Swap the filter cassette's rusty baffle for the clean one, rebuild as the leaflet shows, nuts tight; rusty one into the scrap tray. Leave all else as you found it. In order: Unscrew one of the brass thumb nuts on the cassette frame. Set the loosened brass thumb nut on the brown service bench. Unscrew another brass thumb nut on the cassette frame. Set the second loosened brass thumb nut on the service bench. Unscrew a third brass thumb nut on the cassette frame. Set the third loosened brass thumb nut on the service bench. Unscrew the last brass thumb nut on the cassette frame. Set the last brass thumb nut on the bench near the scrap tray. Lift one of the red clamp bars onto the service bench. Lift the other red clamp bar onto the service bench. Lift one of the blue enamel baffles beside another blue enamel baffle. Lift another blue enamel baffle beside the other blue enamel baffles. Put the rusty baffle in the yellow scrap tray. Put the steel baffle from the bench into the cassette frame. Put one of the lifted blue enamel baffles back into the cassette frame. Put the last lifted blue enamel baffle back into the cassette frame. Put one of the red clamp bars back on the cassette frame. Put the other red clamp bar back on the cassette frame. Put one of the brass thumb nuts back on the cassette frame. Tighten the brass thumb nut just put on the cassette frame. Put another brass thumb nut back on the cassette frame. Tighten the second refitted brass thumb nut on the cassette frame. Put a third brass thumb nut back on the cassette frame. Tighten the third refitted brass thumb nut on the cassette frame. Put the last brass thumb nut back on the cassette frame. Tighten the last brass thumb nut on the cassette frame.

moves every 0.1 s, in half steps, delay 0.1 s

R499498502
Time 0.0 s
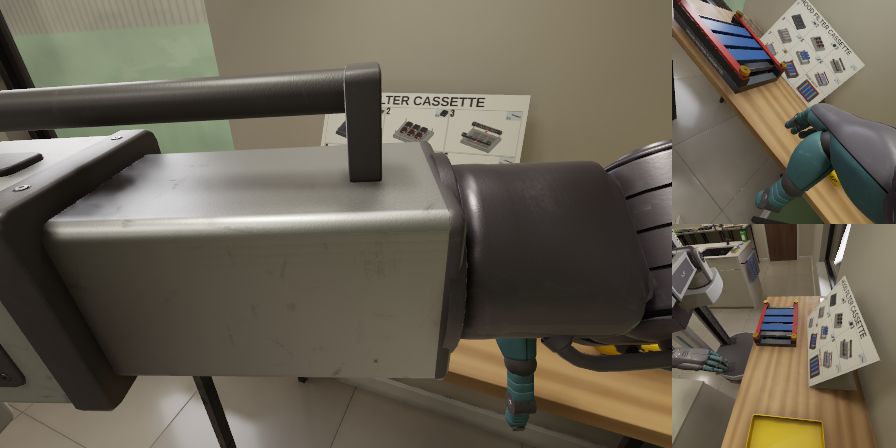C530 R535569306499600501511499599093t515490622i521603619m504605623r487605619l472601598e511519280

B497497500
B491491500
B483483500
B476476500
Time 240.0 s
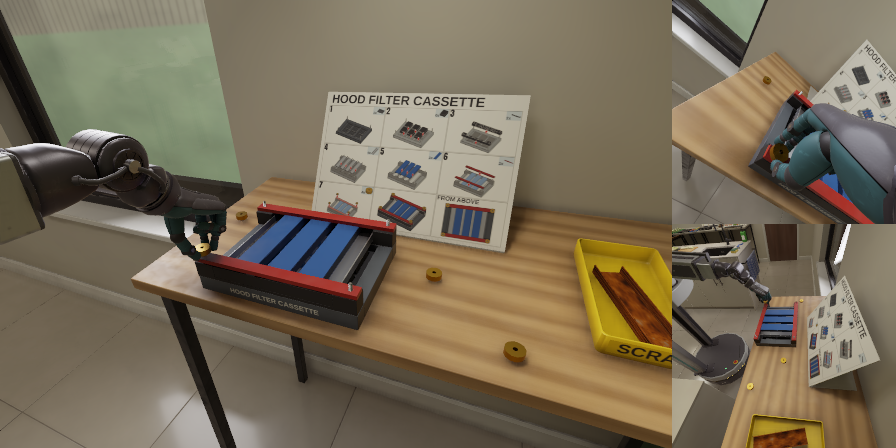C530 R438581378499600500549501587019t514530622i524564623m506563623r492529564l483531557e418529330

R499500502499612498500
R499500502499616498500
R499500504499616498500
R499500504499616498500
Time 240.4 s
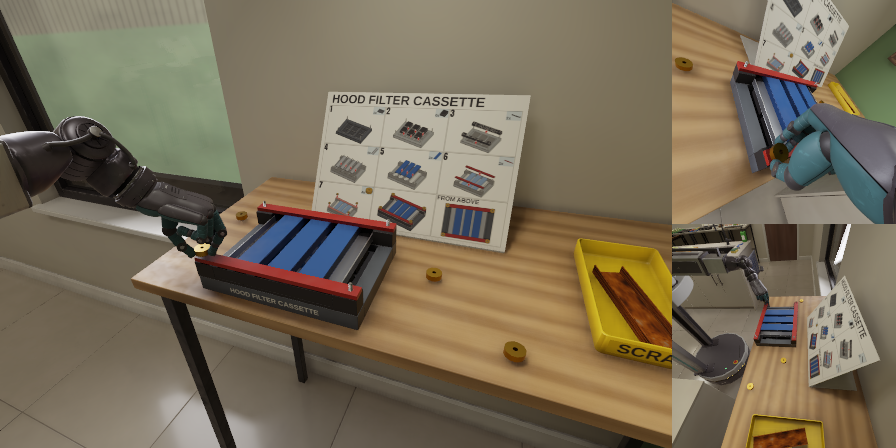C530 R438581377499600500598501522019t515530622i524565623m506563623r492529564l483531557e405529344

R499500504498618501500
R501500504498616501500
R501500504498616501500
R503500503498586501500t502506498i499496499m500499499
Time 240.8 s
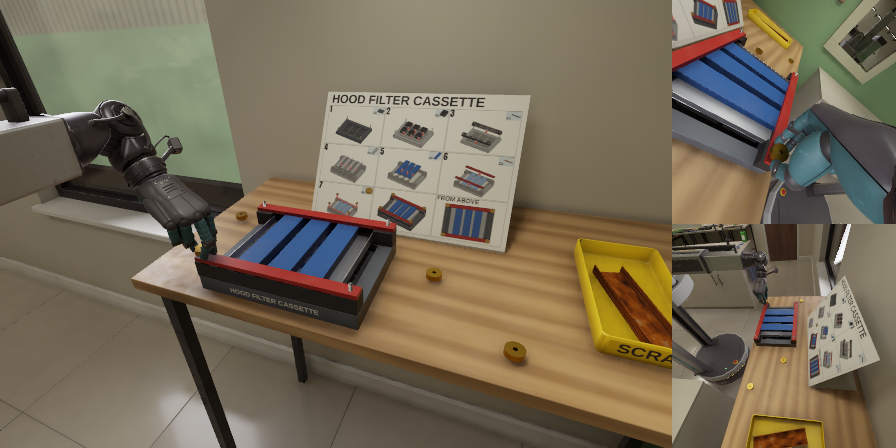C530 R438581378500600501585501447019t515530621i524565623m506563623r492529564l483531557e407529368

R503500503496536501500t500499500i500501500m500501500r500500501l501500500
R502500501498478501500r500500501l499500500
R502500499498424501500t501499500i500501500r500500499l499500500
R500500500498394501500t501499500m500501500r500500499l501500500
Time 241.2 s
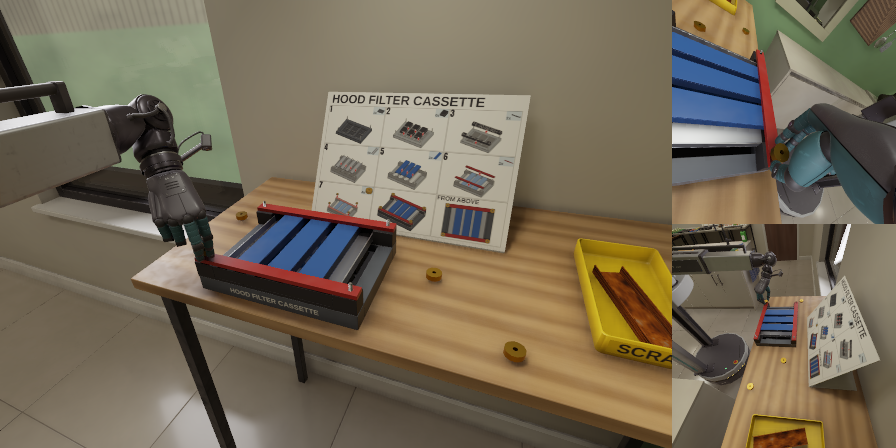C530 R438581378500600500557500418022t514528622i524566623m506565623r492529565l483531556e412529375

R500500500500386500500t500499500i500502500l501500500
R500498500499382498500t500495500i500505500m500505500r500500501l501500502
R500498500499384498500t500494500m500506500r500500503l500501505
R502500499502386499500t500496500r499501509l500500506
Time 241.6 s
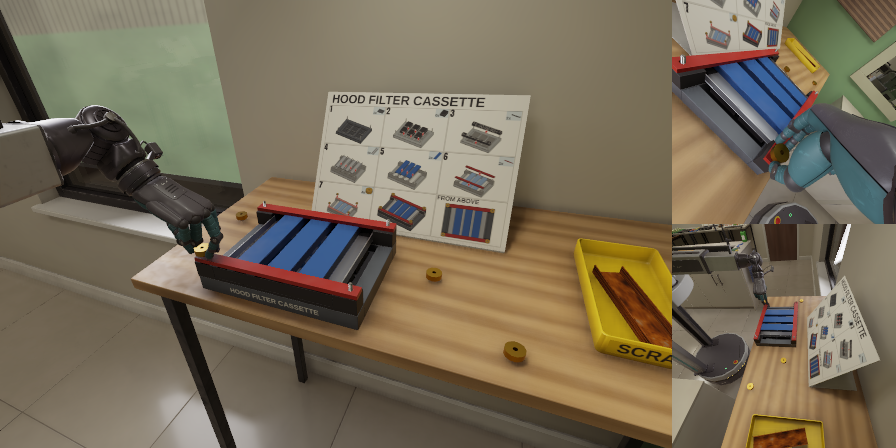C530 R438581378499600499599500489026t515526622i524568623m506567623r492529564l483531556e404529354

R502500499502384499500t500499500r499501508l500501509
R502500499502386499500t500501500l500500505
R502500501502392499500m501500499r500501503
R504498501502396499500r500501503l500500505
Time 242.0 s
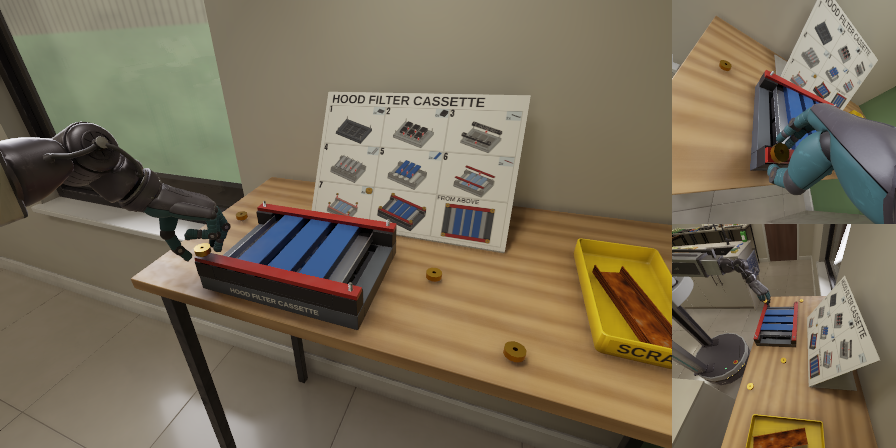C530 R438581378500600499572501569034t515523622i524571623m506572623r491530573l482531565e412529334

R504500501500396500500r500501503
R503500503501394502500r500501503
R501500504501388502500l500501502
R501500504501386502500l500501502
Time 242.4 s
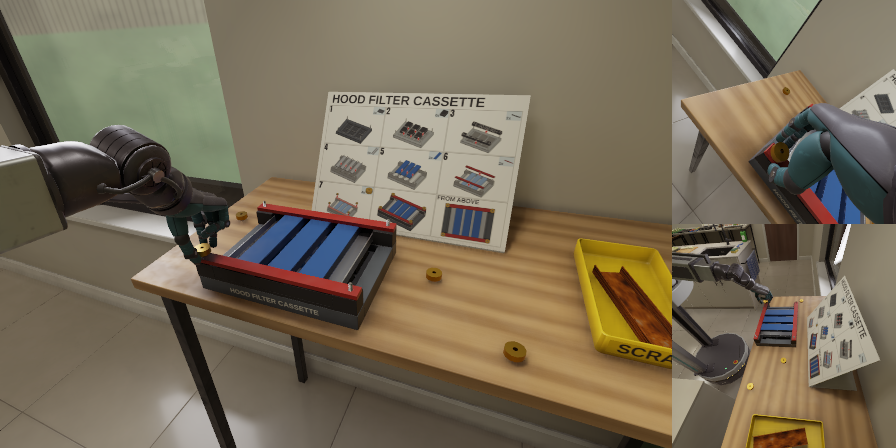C530 R438581378501600499500501600034t515523622i524571623m507572622r491531577l482531569e429529330

R501500504499384502500
R501500504499384502500
R501500504499384502500
R501500502497384503500t500502500i500496500m500498500
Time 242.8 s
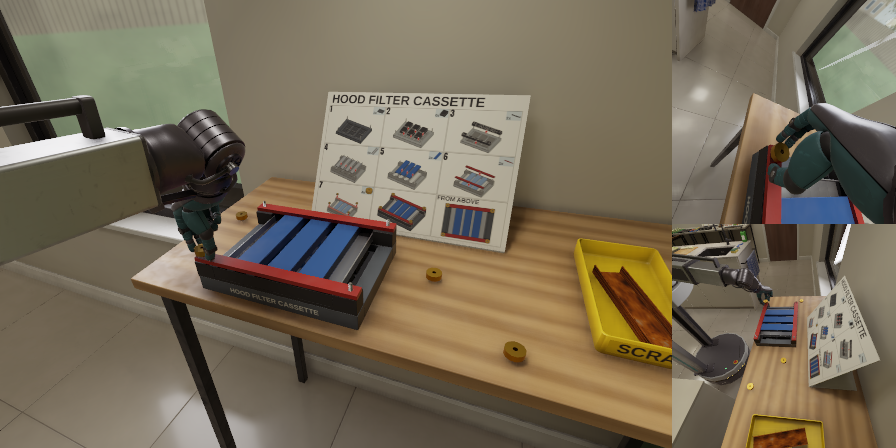C530 R438581378502600501423501564034t515523622i524572623m507572622r491531578l482532570e447529343

R499500502496384501500t500505500i500494500m500495500
R499498502496398501500t500509500i500494500m500492500
R499498502497442503500t500504500i500494499m500496500
Rt500503500i500499499
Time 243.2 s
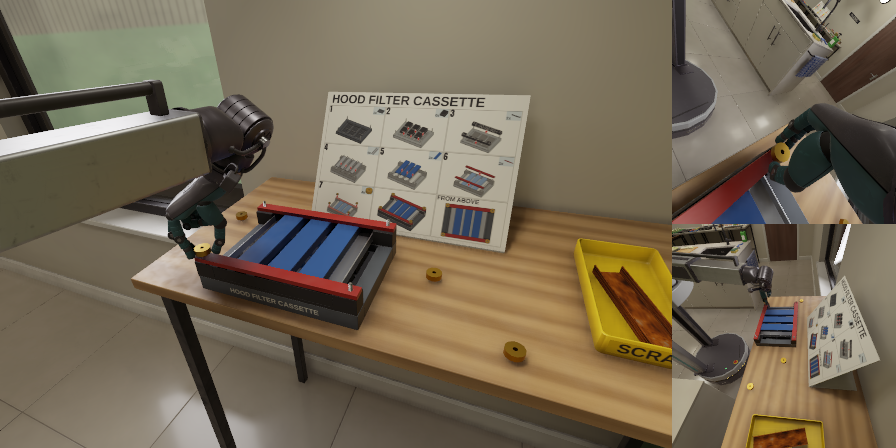C530 R438581378501600501401501486025t515528622i524567623m507567623r491531578l482532570e452529364

Rt499502499i499497500
Rt500507498i499496500m499497499r500499497l501500498
R501500502498514501500t500512496i499493499m499495498r500499496l501499496
R501500502500558500500r500499496l502499496
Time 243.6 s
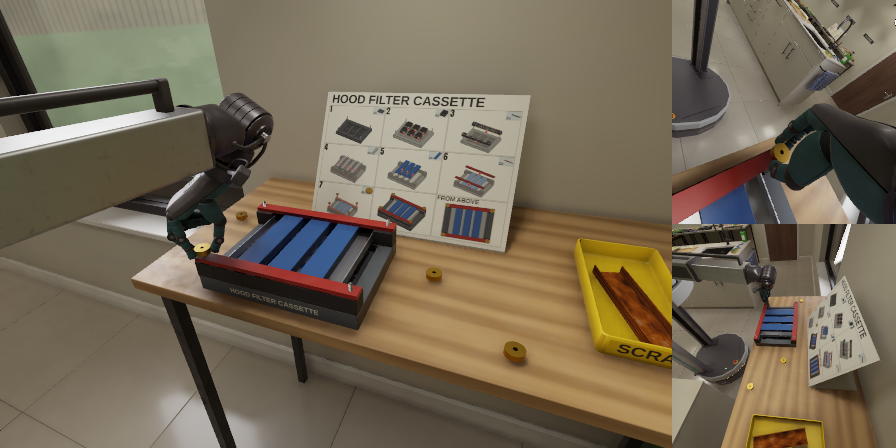C530 R438581378500600500402500478022t516529622i524565623m506566623r491531578l482532570e452529367

R500500500502598499500t501512496i499493498m500494498r500499496l502499496
R500500500502614499500t501511497r500499496l502500496
R502500501502616499500r500499496l501499496
R500500500502614501500r500499496l501499496
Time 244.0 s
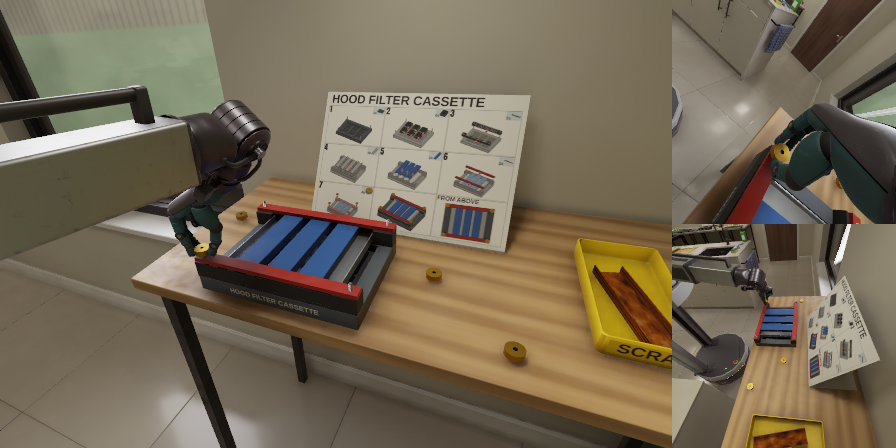C530 R438581378500600500408501540020t515530621i524564623m506565622r492530574l484531564e451529350

R500498500502614501500r500499496l500499496
R502498499502614499500
R500498500501614498500r500499496
R500498500501610498500r500499496l500501499
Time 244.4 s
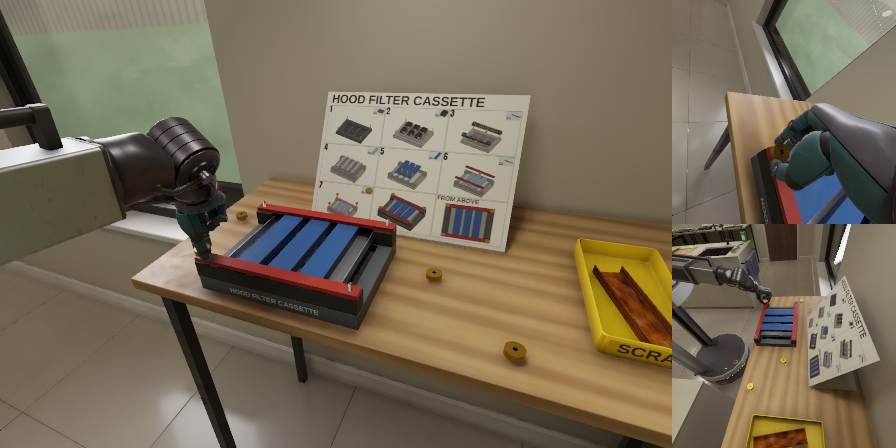C530 R438581378499600499472501596020t515530622i524564623m506565622r492529569l484530559e436529332

R498498501501604498500
R499498502501604498500i498492499r500500496l500501499
R499498502501604498500
R499498502499608498500
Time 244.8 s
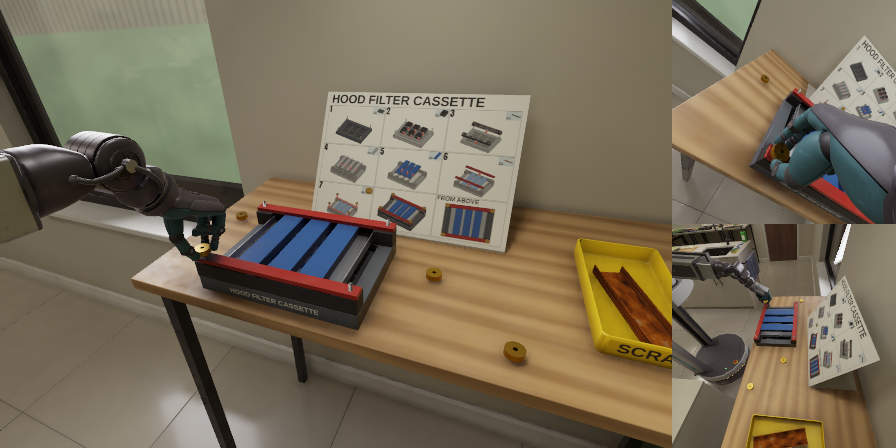C530 R438581378499600500552501585020t515530622i524565623m506566623r492528566l483531558e417529330

R499498502499612498500
R501498502499614498500
R501498502498616499500
R500498500498618501500
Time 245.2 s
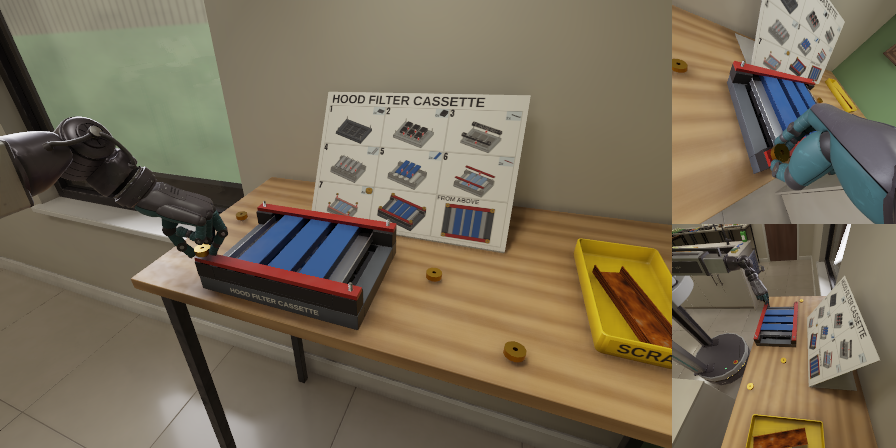C530 R438581378499600501598501517020t514530622i524564623m506566623r492528565l483531557e405529345

R498498501498616501500t504511496m500494498r500501498
R498498501496616501500
R499500502496614501500t503510497i499494499m500495498
R499498502496576501500t500504499i499497499m500498499r500500499
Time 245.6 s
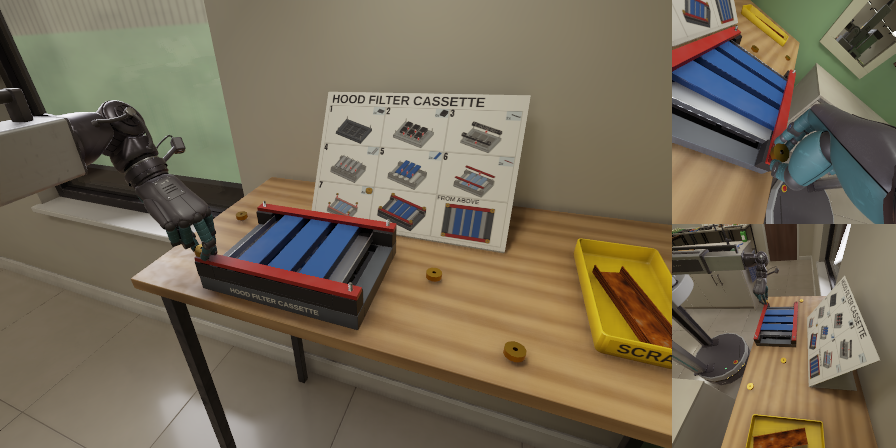C530 R438581378500600502575501434020t515530622i524564623m506565622r492529564l483531557e408529369

R499498502497526503500t499500500i500501500m500501500r500499501
R500498500497466503500t499499500
R500498500498414501500m500501500
R498498501498390499500t500499500i500501500m500501500
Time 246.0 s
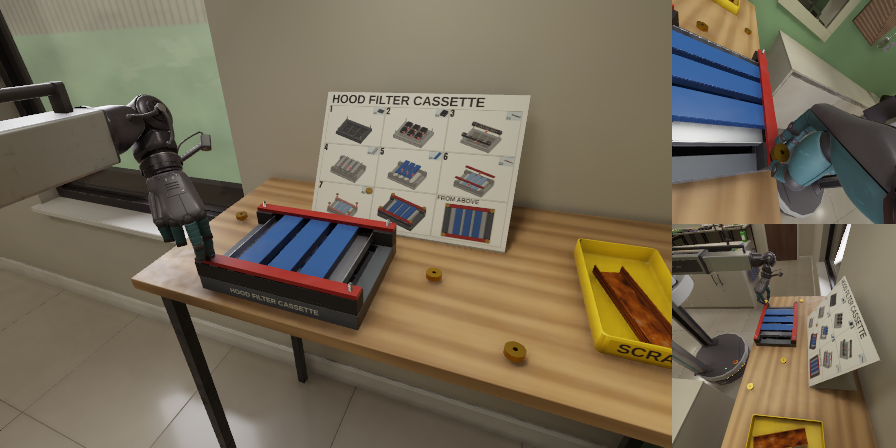C530 R438581378500600501559501420023t515529622i524566623m506567623r492528565l483531557e411529374

R498498499498384499500t500498500i500502500m500503500
R500500500499382498500t500495500i500506499m500505500r500501502l500500502
R502500499499384498500t500496500i499507499m500505500r499500503l500500505
R502500499499384498500i499504499m500503500r499502506
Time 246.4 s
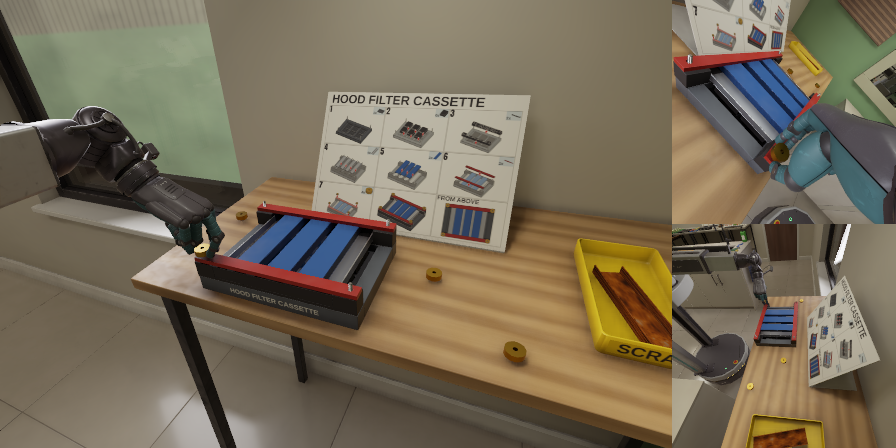C530 R438581378499600500600501493028t515526622i524568624m506570623r492528566l483531557e404529353

R500498500499382498500m500500501r499501506l500501509
R502498499501386498500i500499500m500499500l499501506
R504500499502392499500r500501503l500501504
R504500501500394500500r500501503l500501502
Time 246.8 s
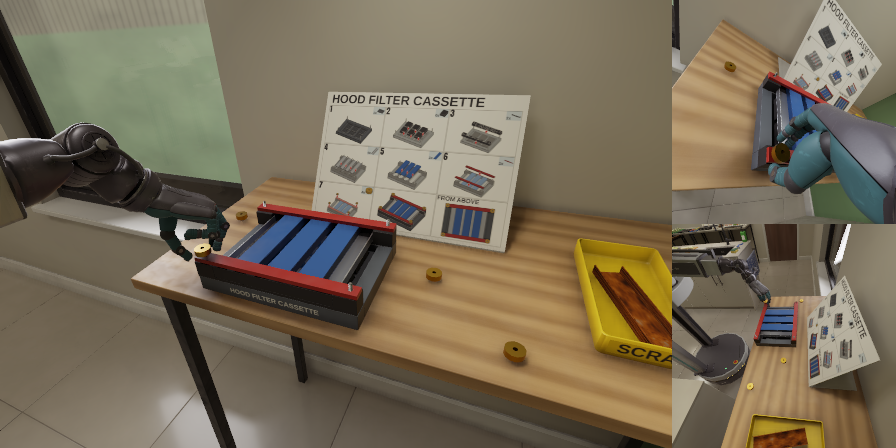C530 R438581378500600499570501572033t515524622i523572623m506572623r491530574l482531565e412529333

R504500501500396500500r500501503l500501502
R503500503500394500500r500501503l500501502
R503500503500388500500l500501504
R501500504501384502500l500500503
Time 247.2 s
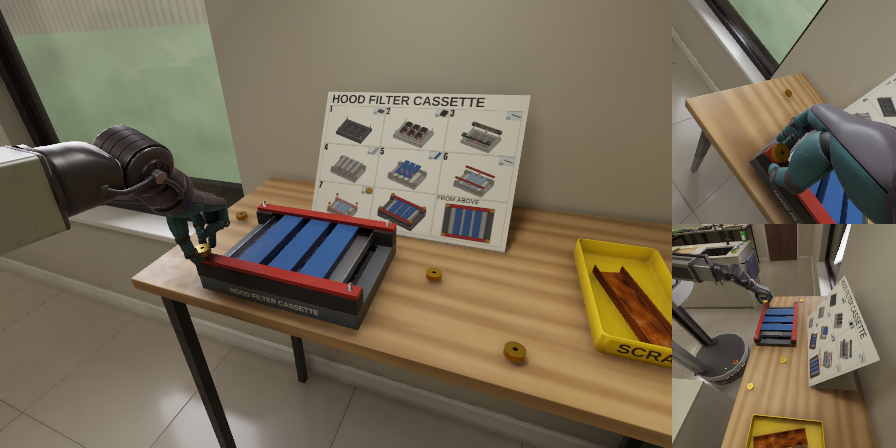C530 R438581378501600499507501600033t515524622i524572623m506571623r491531577l482532567e429529330

R501500504499382502500
R501500504499382502500
R501500502499382502500
R501500502498382501500t500503500i500499500m500497500
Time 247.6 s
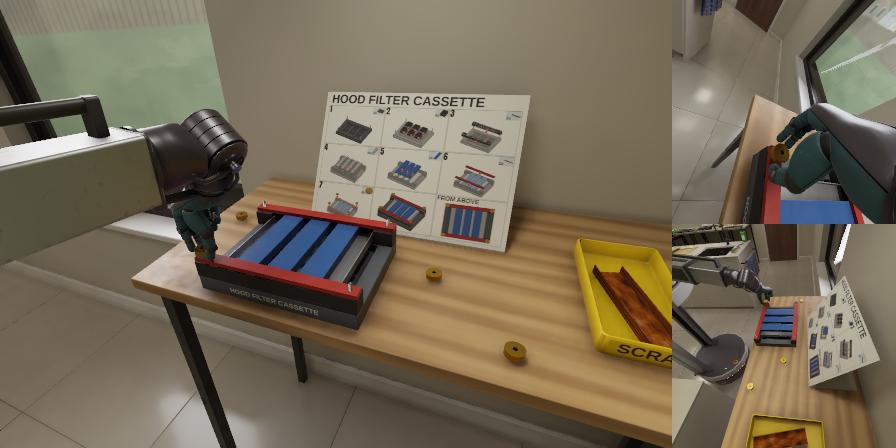C530 R438581378501600500421501561033t515524622i524572623m506571623r492531578l482532570e448529344

R499500502498382501500t500505500i500496500m500495500
R499500502496404501500i500492500
R501498502496452501500t500504500i500491500m500495500
Rt500498500i500497500m500495500
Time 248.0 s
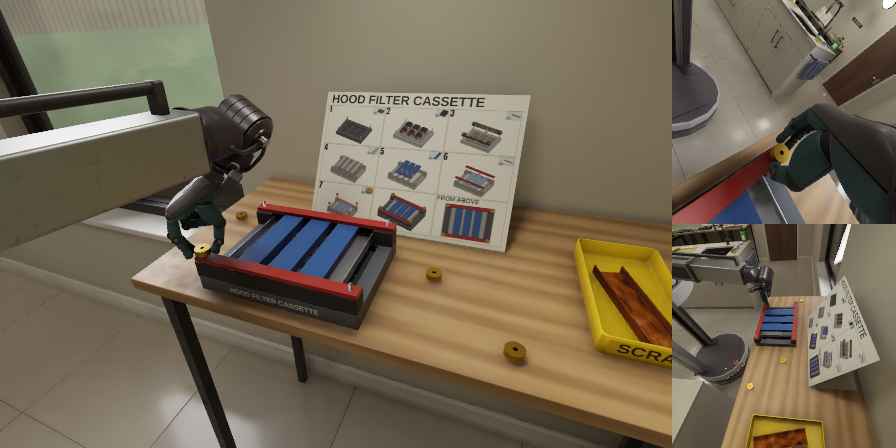C530 R438581378501600501401501484026t515527622i524568623m506567623r492531578l482532570e451529365

Rt500501500m501500500
R501500502498498501500t501506498i500499499m500499499r500500498l501500500
Rt501511497i499496499m500497498r500499496l501499497
Rt501506498i499497499m500498499l502499496
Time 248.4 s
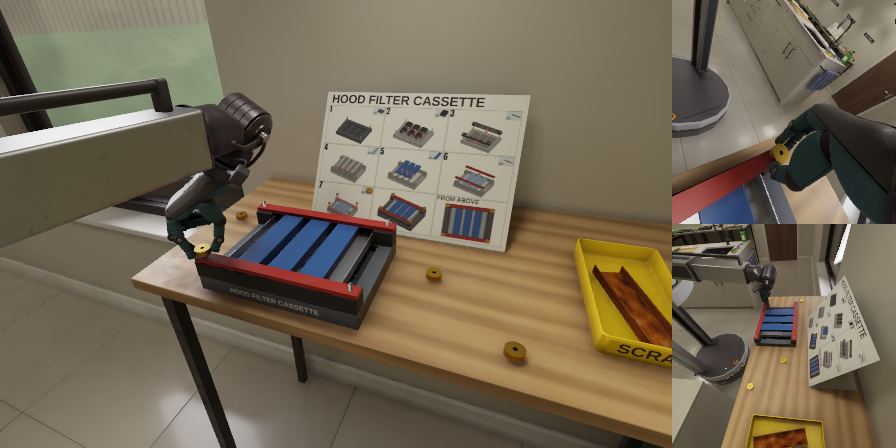C530 R438581378500600500402500478023t515528622i524566623m507565623r492531578l482532570e451529367

R500500500500522500500t500504499r500499496
R500500500502568499500t500505499i500496500r500499496l501499496
R500500500502604499500t501507498m500498499r500499496l501499496
R499500498502614501500t502508498i500495499m499497499r500499496
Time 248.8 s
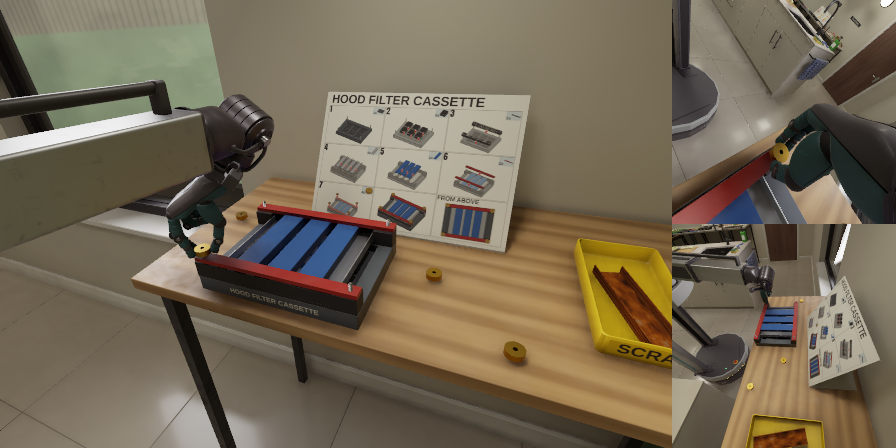C530 R438581378501600500400501501021t514529621i523565623m507564622r492530574l483531566e452529361

R502500499502616501500t503510498m499496499r500499496l501500496
R500500500502616499500t504511497i499495499r500499496
R499500498502616499500r500499496l501500497
R499498498502616499500t504511497i499493499m500496499r500499496l500500498
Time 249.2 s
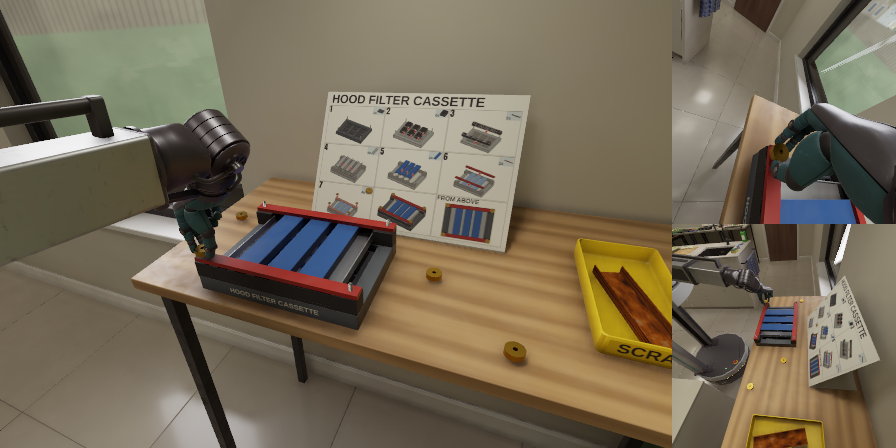C530 R438581378500600499429501570020t513529621i524565623m506564622r492529570l483530561e445529340

R498498501504614499500r500500496l500501498
R498498501503610497500
R496498501501606498500
R496498501502604499500m500495498r500500497l501500499
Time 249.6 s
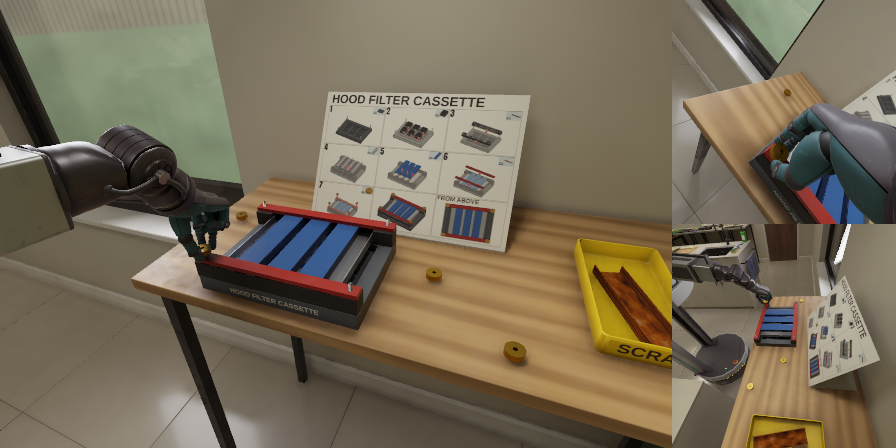C530 R438581378499600499519501598020t514530621i524565623m506564622r492528566l483531558e425529329

R497498503502606499500
R497498503501610498500
R497498505499614498500
R497498505499614498500
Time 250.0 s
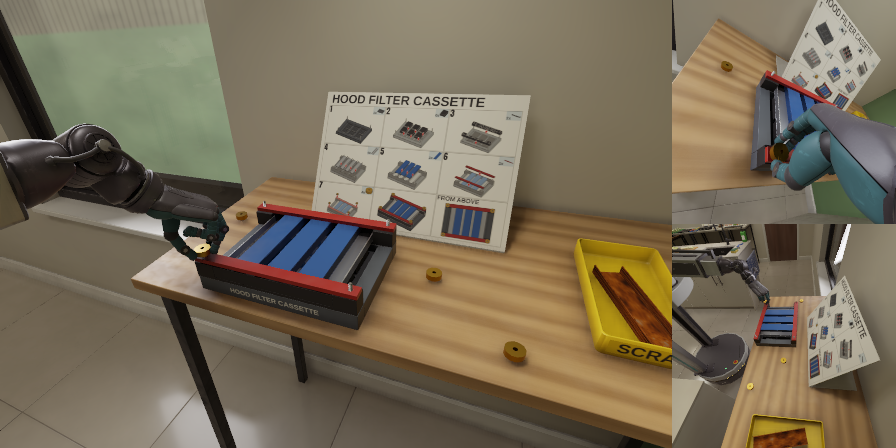C530 R438581377499600500584501554020t514530621i524565623m506564622r492528564l483531556e409529336

R499498504499616498500
R499500504498616499500
R499500504498616501500
R501500504498616501500
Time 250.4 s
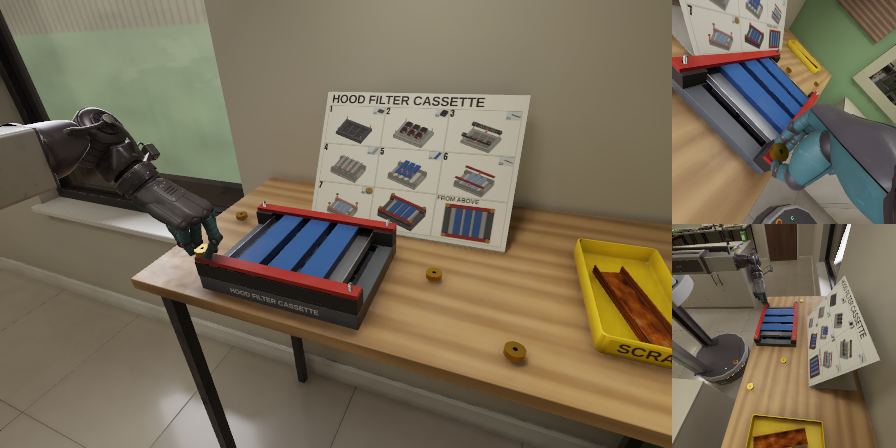C530 R438581377500600501595501469020t514530622i524565623m506564622r492528564l483531556e404529358

R501500504498608501500t503508498i498494499m500496499
R501498504498568501500t501503500i499498500m500499500r500500499
R501498504498516501500t500499500i500501500m500501500r500500501
R502500501498454501500r499500500
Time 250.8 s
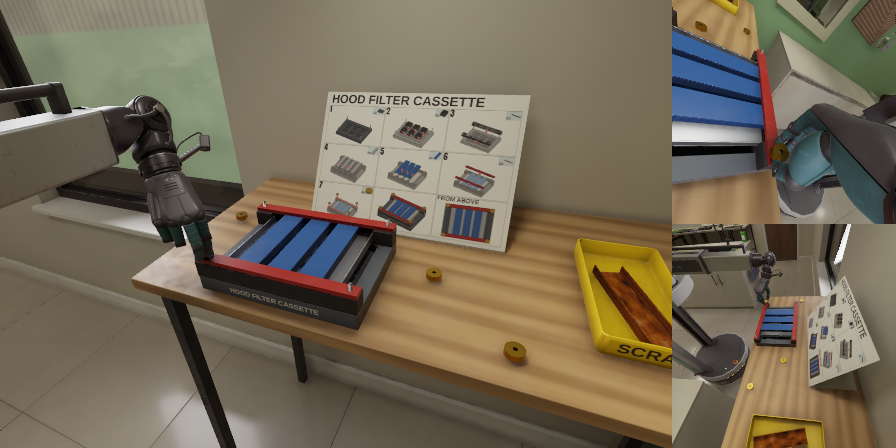C530 R438581378501600501551500414020t514530622i524565623m506564623r492528564l483531556e413529376

R501500502498406501500i501501500m500501500r500500499
R500500500498388501500t500499500i500501500m500501500r500500499
R501498502499384498500t500497500i500503500m500503500
R501498502499384498500t500495500i500505500m500505500r500500503l500499503
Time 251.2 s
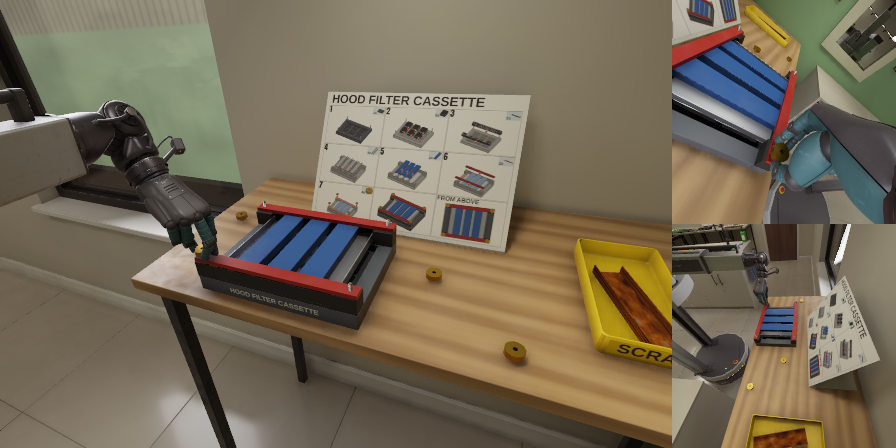C530 R438581378499600500589501454024t514528622i525567623m506567623r493528564l483531556e405529364

R502500499499384498500t501496500l499500508
R502500499502384499500i499502499r499502508l499500507
R500498500502384499500r499501506l499502510
R502498499502388499500
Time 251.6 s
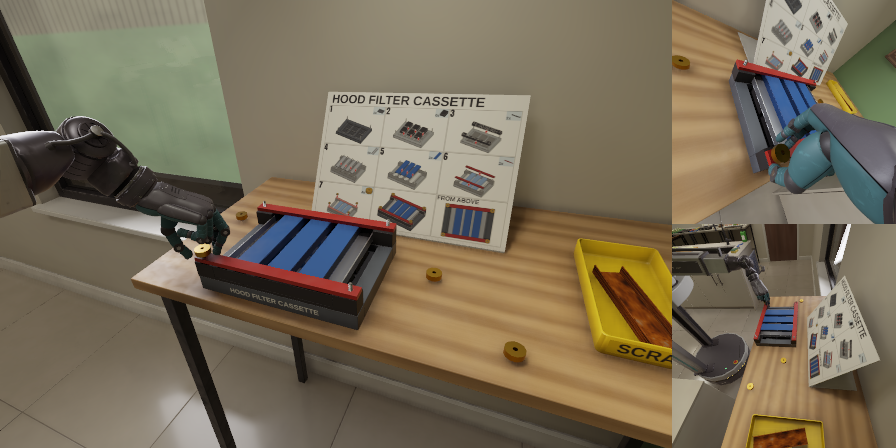C530 R438582378499600499595501530033t514524622i524571624m506571623r493528568l483530561e407529341

R504498499502394499500r500501503
R504500501502396499500r500501503
R505500503500396500500r500501503l501501502
R503500503500392500500r499501503l501501502
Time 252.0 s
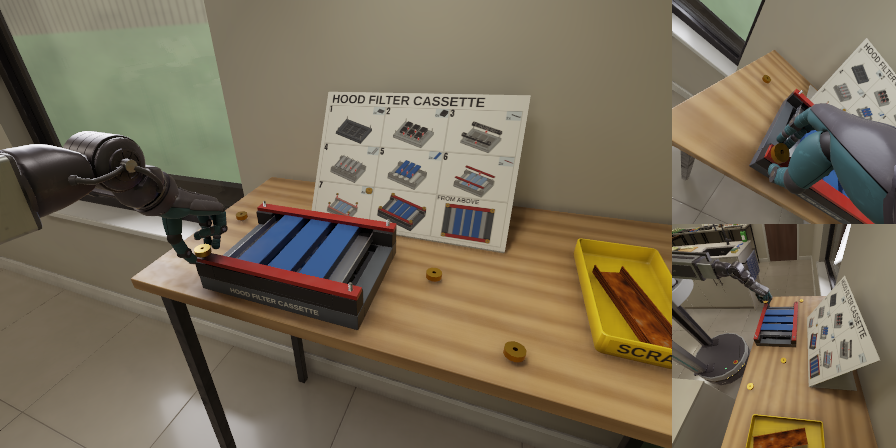C530 R438582378500600499532501595033t515523622i523571623m506572623r492530575l481532568e421529329

R501500504501386502500
R501500504501384502500
R501498504501384502500l500500501
R501498504499384502500
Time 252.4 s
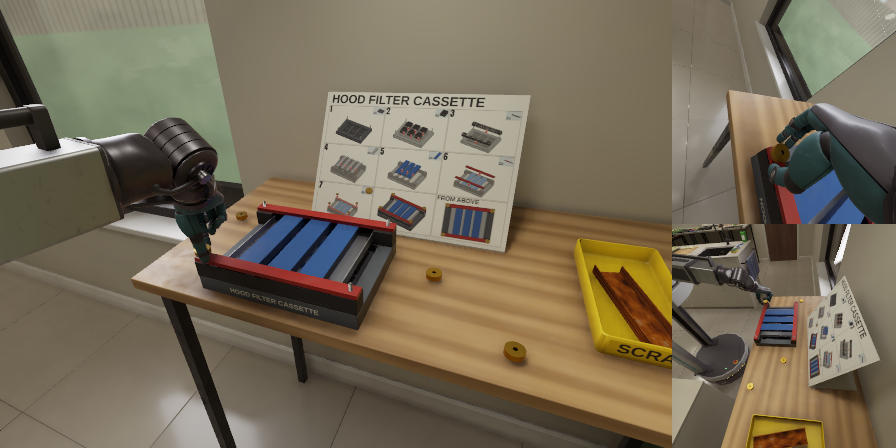C530 R438582378501600500450501587033t515523622i523571623m506572623r491531578l482532570e441529336

R501500502497384503500i500501500m500499500
R501500502496384501500t500504500i500498500m500496500
R499500502498382501500t500505500i500494500m500495500
R499500502497414503500i500491500m500495500
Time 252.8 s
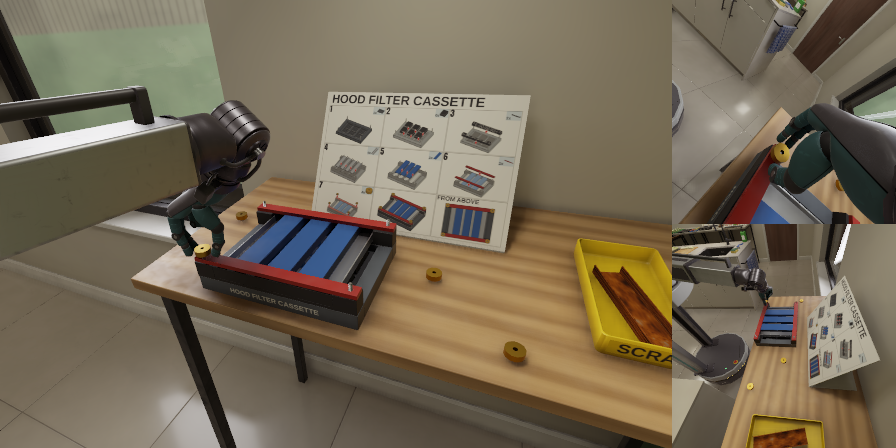C530 R438581378501600501401501517032t515524622i523571623m506570623r491531578l481532570e452529356

R499498504497462503500t500504500i500497500m500495500
R501498502498490501500t500504500i500499500m500495500
Rt500503499i500498499m500499499r500500499l501500500
Rt501507497i499495499m500497498r500499496l501500497
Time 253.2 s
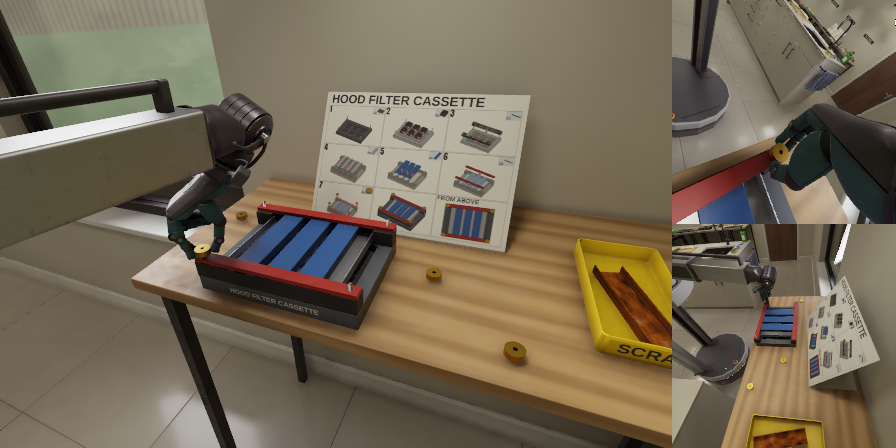C530 R438581378500600501403500478023t515528622i524567623m506565623r491531578l481532570e451529367

R500500500500532500500m500498498l502499496
R500500500500578500500m500497499r500499496
R502500499500606500500r500499496l502500496
R502500499502616501500t501508498i500495499r500499496l502500496
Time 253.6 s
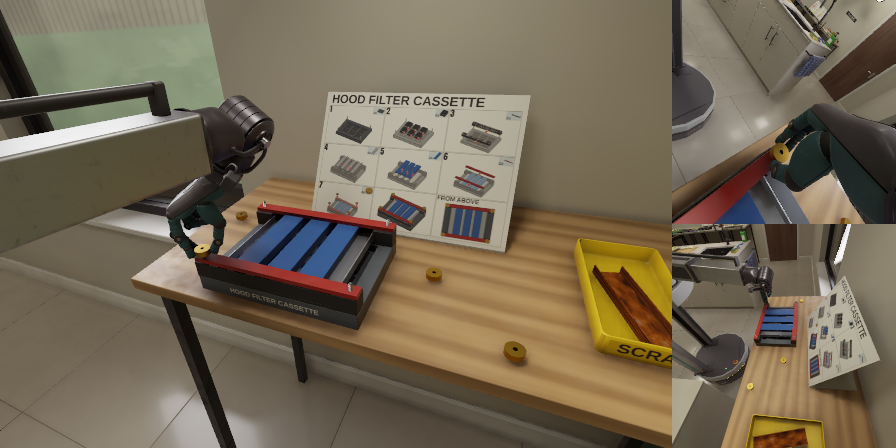C530 R438581378500600500400500505021t515529621i523566623m506564622r491530575l482531567e452529360

R500500500502616501500t502509498m500497499r500499496
R500498500502616499500t502510498i499494499m500496499r500499496l501499496
R500498500502616499500r500499496l500499496
R499500498504616499500t503511497i498493499m500496499r500499496
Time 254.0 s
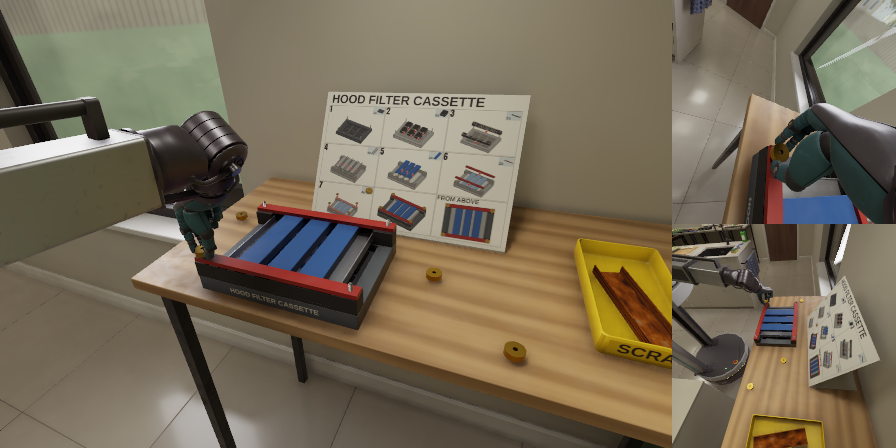C530 R438581378500600499441501580020t514530621i524566623m506564622r491529571l484531562e444529339

R498498499503612497500t504511497i499492499m500495499r500499496l500500497
R498498501501608498500r500500496
R499498502502606499500
R497498503502604499500
